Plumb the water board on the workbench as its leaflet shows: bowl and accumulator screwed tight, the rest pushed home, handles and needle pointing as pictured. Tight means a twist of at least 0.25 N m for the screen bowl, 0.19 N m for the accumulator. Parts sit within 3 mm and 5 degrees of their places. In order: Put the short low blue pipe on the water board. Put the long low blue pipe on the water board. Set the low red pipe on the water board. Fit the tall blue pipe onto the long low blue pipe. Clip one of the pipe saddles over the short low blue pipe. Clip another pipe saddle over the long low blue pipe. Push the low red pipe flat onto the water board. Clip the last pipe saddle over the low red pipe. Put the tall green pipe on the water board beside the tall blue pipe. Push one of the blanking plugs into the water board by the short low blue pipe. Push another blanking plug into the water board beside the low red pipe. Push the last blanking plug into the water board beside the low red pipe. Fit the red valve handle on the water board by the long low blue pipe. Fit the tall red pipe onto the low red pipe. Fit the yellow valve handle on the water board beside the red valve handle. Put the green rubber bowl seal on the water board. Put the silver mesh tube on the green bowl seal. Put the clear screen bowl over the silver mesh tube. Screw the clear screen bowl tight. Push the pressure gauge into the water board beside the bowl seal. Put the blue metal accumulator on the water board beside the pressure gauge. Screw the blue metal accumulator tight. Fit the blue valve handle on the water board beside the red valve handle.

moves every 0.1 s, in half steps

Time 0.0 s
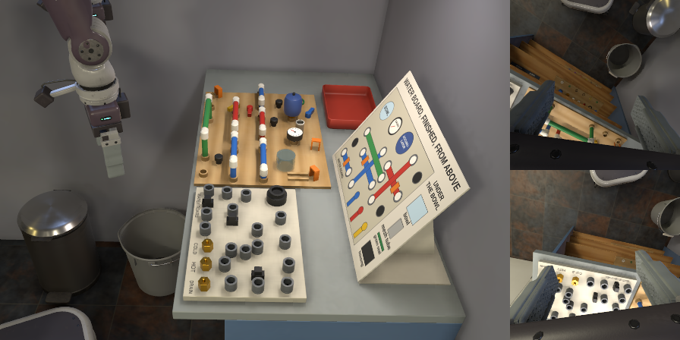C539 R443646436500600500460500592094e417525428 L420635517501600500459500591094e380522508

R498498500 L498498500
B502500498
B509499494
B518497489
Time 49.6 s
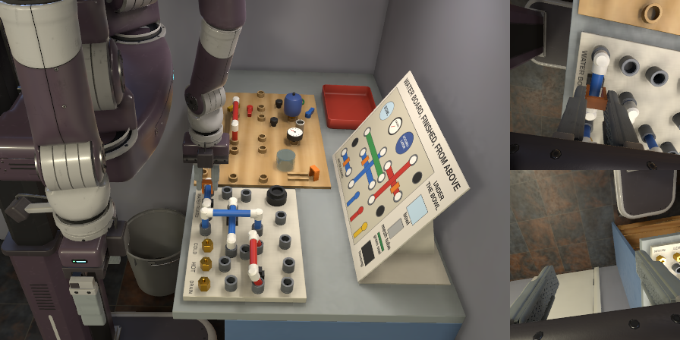C539 R457646363500600500498500600094e455521378 L486686464500600500600500501024e494559457

L498510502
L500510502
L500512502
L500512502
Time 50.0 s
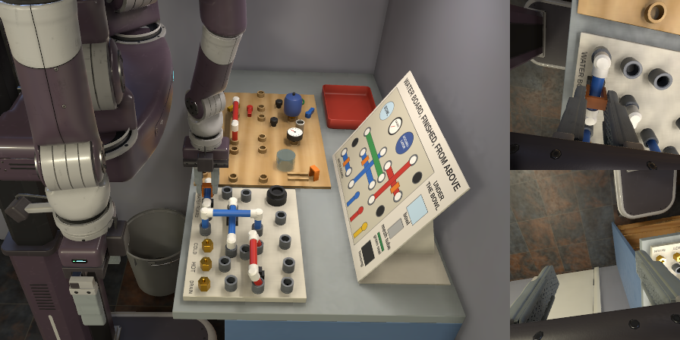C539 R457646363500600500498500600094e455521378 L486688464500600500600500501024e494562456

L500510502
L500510502
L498510502
L498510502
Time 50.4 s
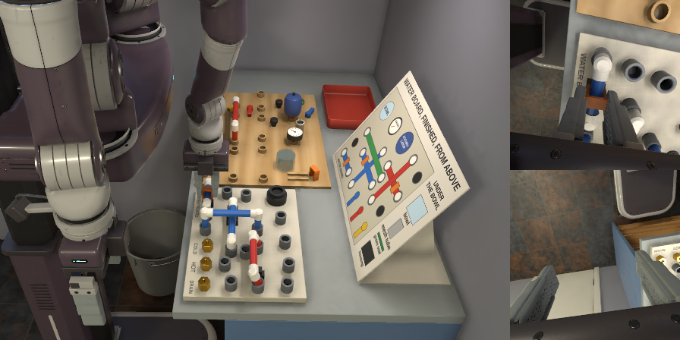C539 R457646363500600500498500600094e455521378 L486691464500600500600500501024e495565456

L500510502
L500508502
hold
hold
L498502502
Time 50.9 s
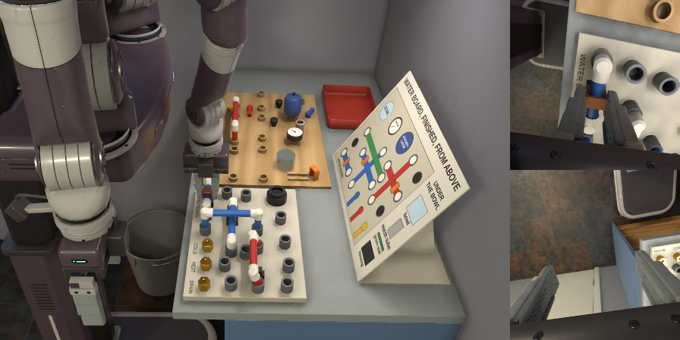C539 R457646363500600500498500600094e455521378 L486692464500600500600500501024e495566455

hold
hold
L500506502
hold
hold
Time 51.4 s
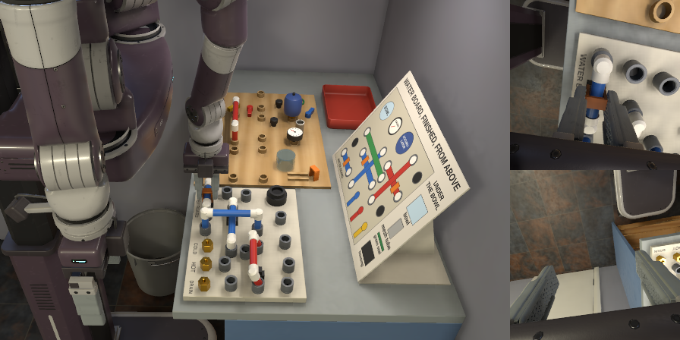C539 R457646363500600500498500600094e455521378 L486692464500600500600500501024e495566455

hold
hold
hold
L500504502
hold
hold
L500500502
hold
L500500502
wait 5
L500500502500500500520
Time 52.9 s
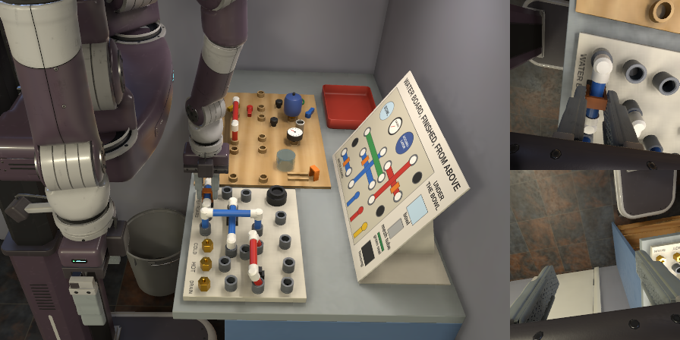C539 R457646363500600500498500600094e455521378 L486692464500600500600500501024e495566455

hold
hold
hold
L498496502
L498478502
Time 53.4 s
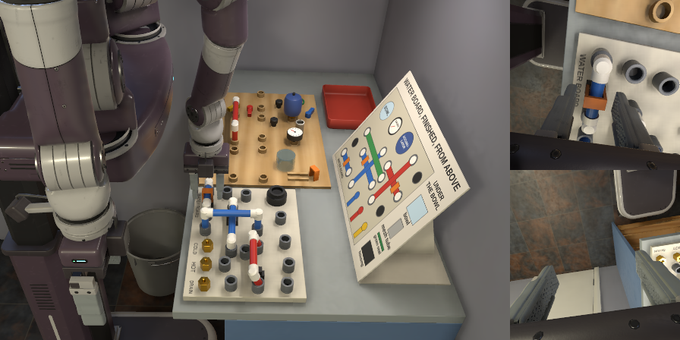C539 R457646363500600500498500600094e455521378 L486692464500600500600500501044e495566455

L502460504500502500500
L524452514500512500500
L554458527500526500500
L586478541500540500500
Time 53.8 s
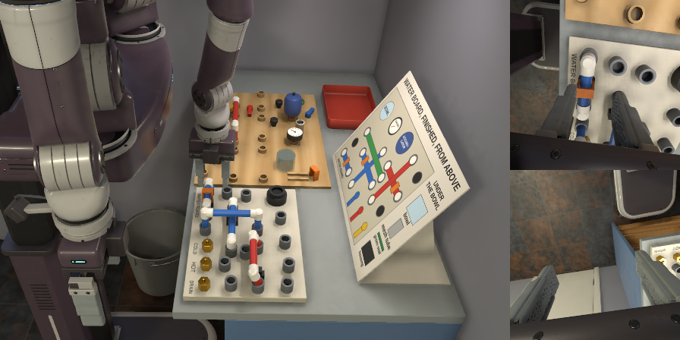C539 R457646363500600500498500600094e455521378 L491683466500600500600500492044e498557462

L607500551500552500500
L617512557500556500500
L619514557500558500500
L619512555500558498500e545520571
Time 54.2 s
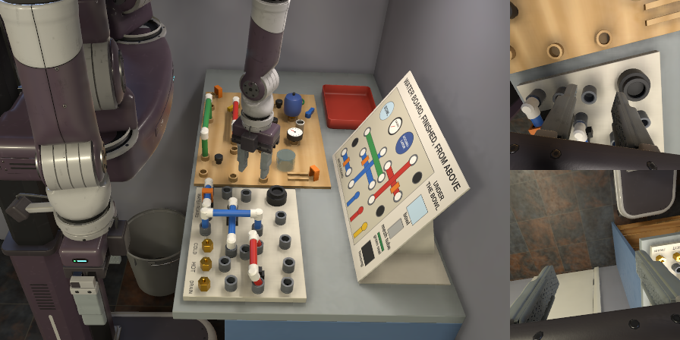C539 R457646363500600500498500600094e455521378 L515684478499600499589500454044e511558480

Re500500498 L617512555500558498500e533526566
L621510553500556498500
L615512553500554498500
L591514549500546498500
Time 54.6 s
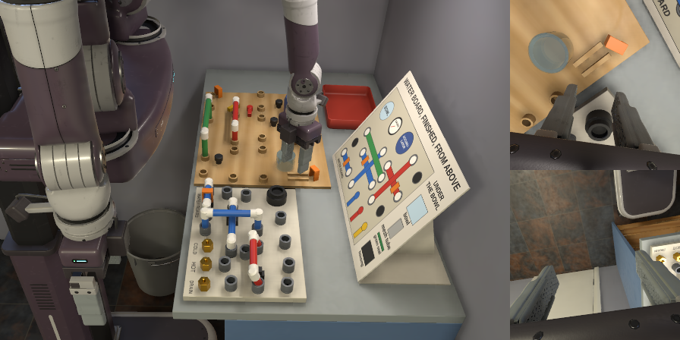C539 R457646363500600500498500600094e455521378 L537687488499600500566500425044e518564493

L570514537500534498500
L546508525500522498500
L524504514502512498500
L508500506
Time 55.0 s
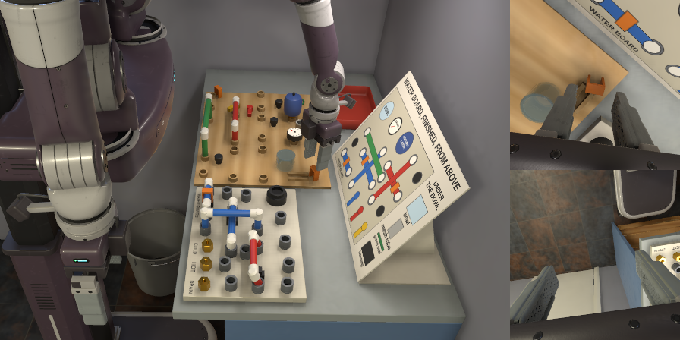C539 R458646363500600500498500600094e455521378 L550689495499600500547500412044e521569498

hold
hold
hold
L498508502500504500500
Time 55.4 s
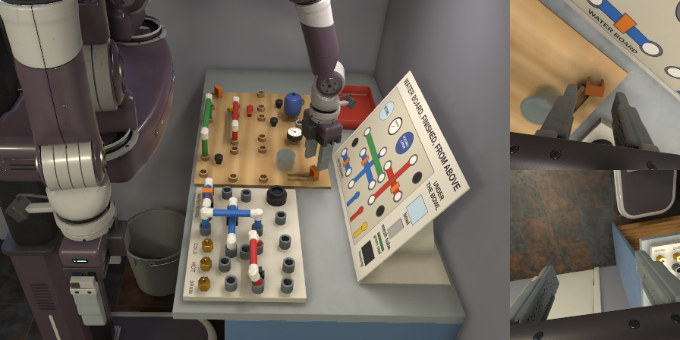C539 R457646363500600500498500600094e455521378 L551689495500600500547500412044e521570497

L496516502
L496526500498504498500
L496530500498502498500
L496526502500500500500
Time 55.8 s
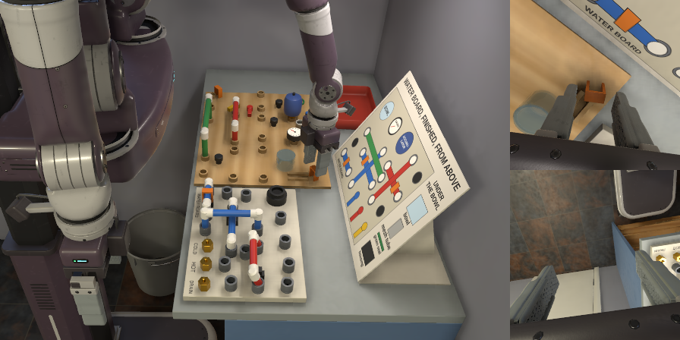C539 R457646363500600500498500600094e455521378 L550694494500600500545500411044e522574498

L498518502
L498510502
L498504502
hold
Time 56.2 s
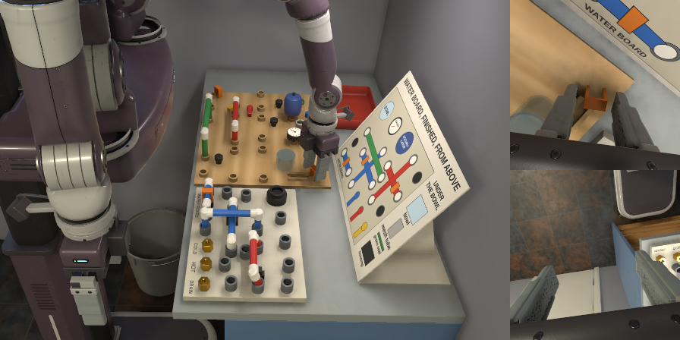C539 R457646363500600500498500600094e455521378 L550698495500600500545500411044e522577498

L498500500
hold
hold
L498498502500500500460
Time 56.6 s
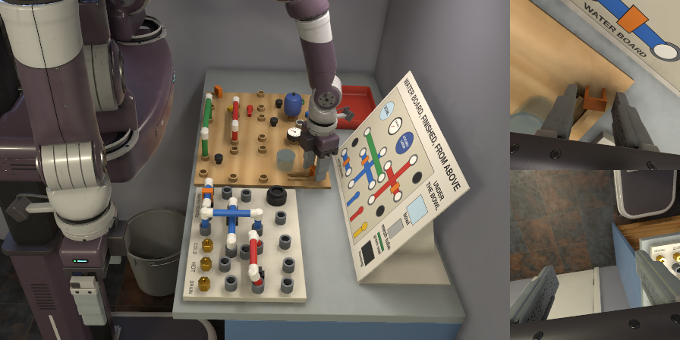C539 R457646363500600500498500600094e455521378 L550698494500600500545500411044e522577497

L498498502500500500460
L498498502500500500468
hold
L498494502
L498476500
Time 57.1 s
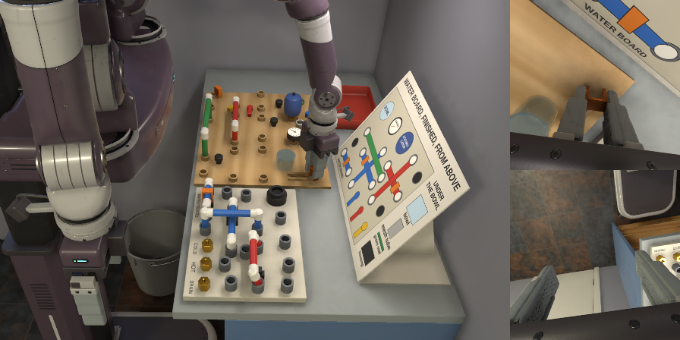C539 R457646363500600500498500600094e455521378 L550698495500600500545500411024e522577497

L494456498500498498500
L474444480500484500500
L450446459500470500500
L429456439500456500500
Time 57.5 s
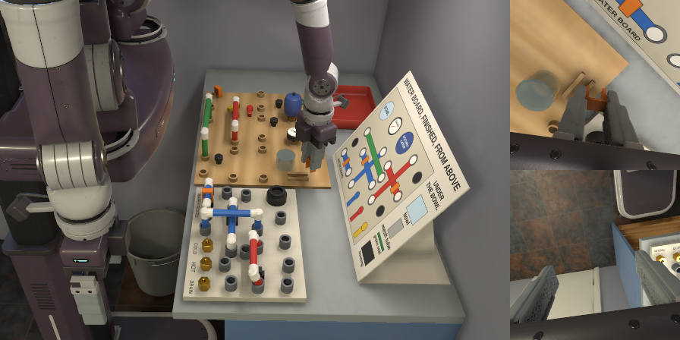C539 R457646363500600500498500600094e455521378 L545687490501600500555500416024e519566494

L415466427500448502500
L411474423500444502500
L407480421500442502500
L407486423498442502500
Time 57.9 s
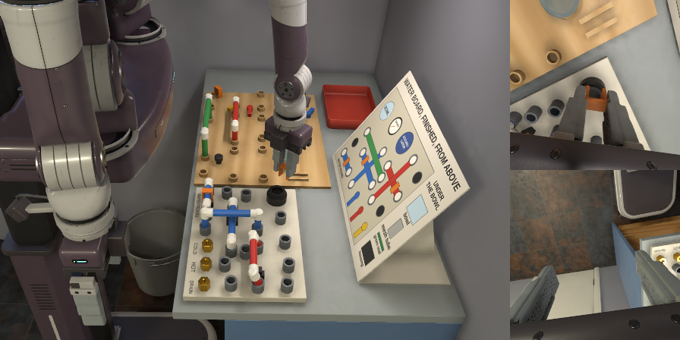C539 R457646363500600500498500600094e455521378 L530682476501600501580500440024e510557480

L409488423498442502500
L411492425500442500500
L415498429500446500500
L429508441500456500500
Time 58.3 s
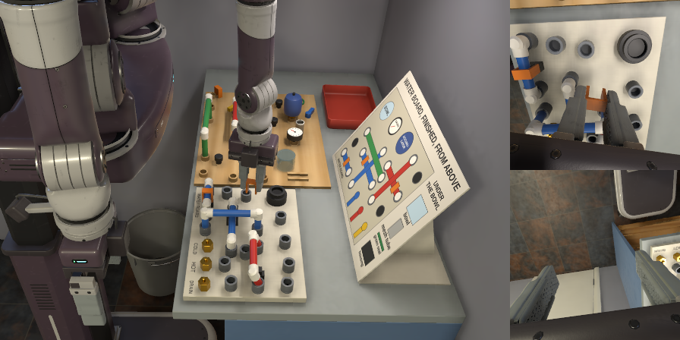C539 R457646363500600500498500600094e455521378 L509680457500600500599500483024e500554464

L448514457500466500500
Re500500498 L470512474500478500500e472514474
L484508488500488500500e482510488
L494502494e492504496
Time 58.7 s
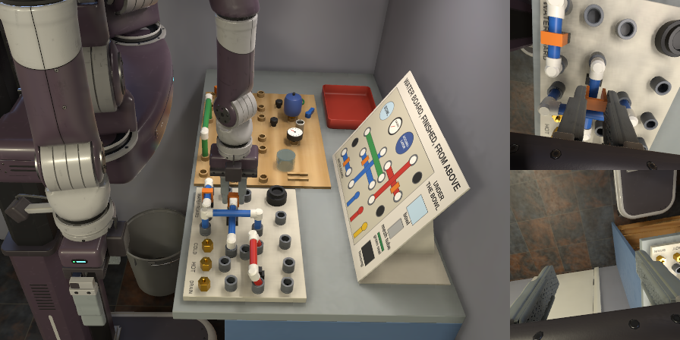C539 R457646363500600500498500600094e455521378 L501683450500600500600500500024e494556457

Le496502500
hold
hold
Re500500502 L498502502e512502488
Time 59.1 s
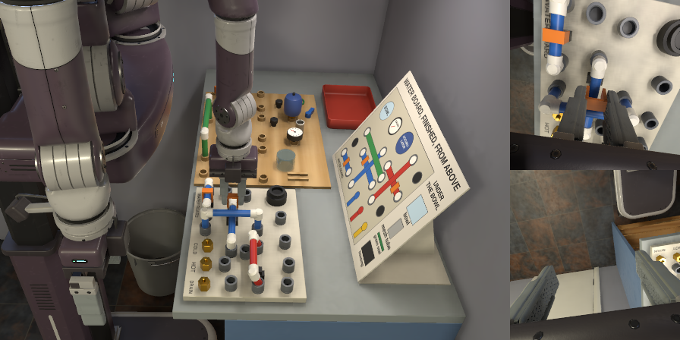C539 R457646363500600500498500600094e455521377 L501683450500600500600500501024e494556457

L498508502
L498510502
L500510502
L500510502
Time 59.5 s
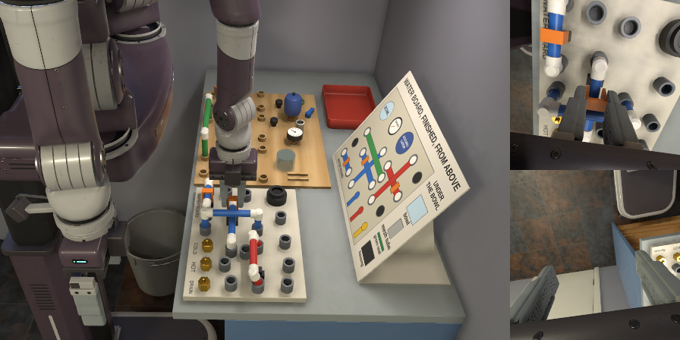C539 R457646363500600500498500600094e455521378 L501685450500600500600500501024e496558455

L498512502
L498510502
L500510502
L500510502
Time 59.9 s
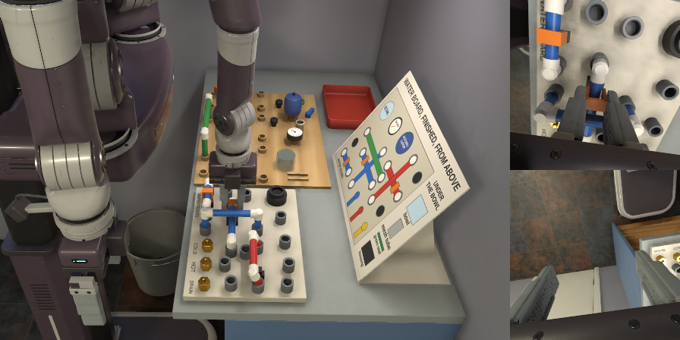C539 R457646363500600500498500600094e455521378 L501687450500600500600500501024e496561455

L498510502
L498510502
L498510502
L500510502
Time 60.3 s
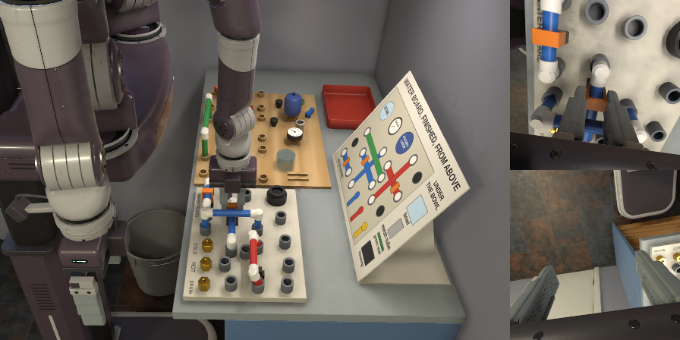C539 R457646363500600500498500600094e455521378 L501689450500600500600500501024e497563454

L500510502
L500510502
L498510502
L498508502
